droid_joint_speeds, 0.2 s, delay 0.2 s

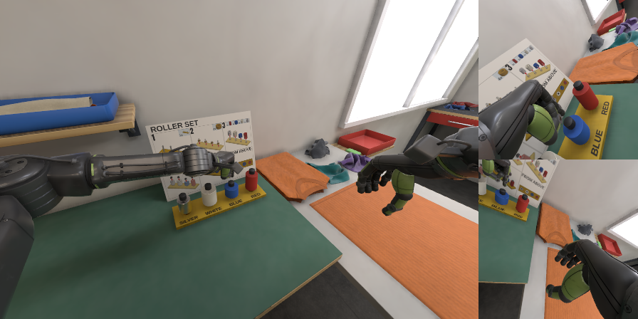R joints 88 76 -49 127 -93 96 -136, 379 -299 231, -1 0 -100, 100 9 -1, 49, tips 14 15 124, 21 79 125, 4 79 125, -13 80 122, -28 81 110. L joints 101 31 -103 97 48 -46 72, 605 30 126, 29 -18 -94, -89 30 -33, 0, tips 21 -44 80, 17 -47 124, 6 -44 75, -10 -41 66, -23 -38 60. Torso joints 352. Base. Head 0 32. Camera 111 0 495, 85 0 -52, 0 -100 0

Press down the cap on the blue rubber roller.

[0.00, 0.00, 0.00, 0.00, 0.00, 0.00, 0.00, 0.48, 0.000, 0.000, 0.000, 0.000, 0.000, 0.000, 0.000, 0.000, 0.000, 0.000, 0.000, 0.000, 0.000, 0.000, 0.000, -0.04, -0.01, 0.00, -0.01, -0.02, -0.02, 0.04, 1.00, 0.000, 0.000, 0.000, 0.000, 0.000, 0.000, 0.000, 0.000, 0.000, 0.000, 0.000, 0.000, 0.000, 0.000, 0.000, 0.000, 0.000, 0.000, 0.00, 0.00, 0.00]
